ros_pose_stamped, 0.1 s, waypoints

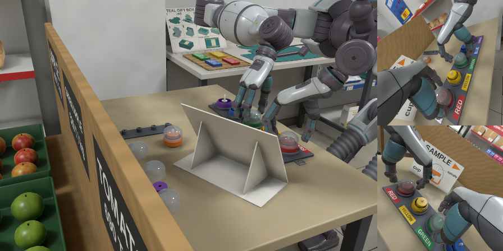R 615 63 56, 0 0 -100, 94 35 0, 59, tips 22 18 153, 30 98 155, 5 97 155. L 613 233 61, 0 -1 -100, -77 64 -1, 59, tips 22 -18 153, 32 -97 155, 5 -97 155. Base. Camera 1214 884 477, -38 -82 -43, -91 42 1
right_pose: {position: {x: 0.6147, y: 0.0635, z: 0.0564}, orientation: {x: -0.571, y: -0.821, z: 0.000, w: 0.001}}
right_gripper: {position: 0.0591}
right_thumb: {thumb_x: 0.0220, thumb_y: 0.0178, thumb_z: 0.1534}
right_index: {index_x: 0.0296, index_y: 0.0977, index_z: 0.1546}
right_middle: {middle_x: 0.0053, middle_y: 0.0970, middle_z: 0.1549}
left_pose: {position: {x: 0.6132, y: 0.2327, z: 0.0610}, orientation: {x: 0.425, y: -0.905, z: 0.004, w: 0.001}}
left_gripper: {position: 0.0590}
left_thumb: {thumb_x: 0.0216, thumb_y: -0.0176, thumb_z: 0.1533}
left_index: {index_x: 0.0316, index_y: -0.0970, index_z: 0.1549}
left_middle: {middle_x: 0.0048, middle_y: -0.0972, middle_z: 0.1548}
base: {forward: 0.0000, left: 0.0000, turn_left: 0.000}

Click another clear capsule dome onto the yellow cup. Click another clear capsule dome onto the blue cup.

right_pose: {position: {x: 0.6187, y: 0.0639, z: 0.0790}, orientation: {x: -0.571, y: -0.821, z: 0.000, w: 0.001}}
right_gripper: {position: 0.0686}
right_thumb: {thumb_x: 0.0216, thumb_y: 0.0137, thumb_z: 0.1534}
right_index: {index_x: 0.0296, index_y: 0.1028, index_z: 0.1545}
right_middle: {middle_x: 0.0059, middle_y: 0.1007, middle_z: 0.1549}
left_pose: {position: {x: 0.6169, y: 0.2333, z: 0.0998}, orientation: {x: 0.425, y: -0.905, z: 0.004, w: 0.000}}
left_gripper: {position: 0.0688}
left_thumb: {thumb_x: 0.0216, thumb_y: -0.0144, thumb_z: 0.1533}
left_index: {index_x: 0.0306, index_y: -0.1015, index_z: 0.1549}
left_middle: {middle_x: 0.0053, middle_y: -0.1017, middle_z: 0.1548}
base: {forward: 0.0000, left: 0.0005, turn_left: 0.000}
